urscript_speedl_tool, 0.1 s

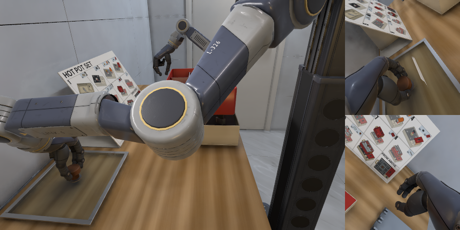R -60 257 1035, 0 100 0, -100 0 -6, 14, tips 15 32 125, 24 61 126, 6 61 125, -10 40 66, -22 39 60. L -286 357 435, 0 100 0, -2 0 -100, 30, tips 15 -23 124, 24 -68 125, 7 -69 126, -10 -41 57, -22 -41 52. Base. Camera 399, -2 43 90, 100 5 0

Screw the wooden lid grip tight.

speedl(in_tool([0.000, 0.000, 0.000, 0.00, 0.00, 0.00]), a=5) # right
rq_move(216) # right
set_thumb([0.000, 0.000, 0.000]) # right
set_index([0.000, 0.000, 0.000]) # right
set_middle([0.000, 0.000, 0.000]) # right
set_ring([0.000, 0.000, 0.000]) # right
set_little([0.000, 0.000, 0.000]) # right
speedl(in_tool([-0.002, 0.001, -0.005, -0.01, 0.00, 0.08]), a=5) # left
rq_move(209) # left
set_thumb([-0.002, 0.051, 0.010]) # left
set_index([0.005, -0.030, 0.005]) # left
set_middle([0.000, -0.034, 0.010]) # left
set_ring([0.000, 0.000, 0.000]) # left
set_little([0.000, 0.000, 0.000]) # left
set_base([0.000, 0.000, 0.00])
